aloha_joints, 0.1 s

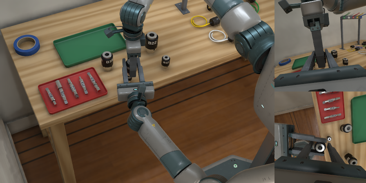R joints -14 104 13 126 -80 82 -122, 412 -477 155, -1 0 -100, -34 -94 1, 64. L joints 55 -17 -75 70 -54 33 -74, 411 -484 175, -34 -94 2, -94 34 0, 42. Torso joints 687. Camera 870 407 1242, -30 -55 -78, -89 45 3
[0.957, -0.292, -1.301, 1.221, -0.944, 0.567, -1.291, 0.33, -0.244, 1.817, 0.231, 2.196, -1.390, 1.424, -2.123, 0.50, 0.687]

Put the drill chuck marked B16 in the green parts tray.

[0.956, -0.292, -1.299, 1.222, -0.943, 0.567, -1.293, 0.25, -0.244, 1.810, 0.229, 2.199, -1.399, 1.417, -2.121, 0.48, 0.688]
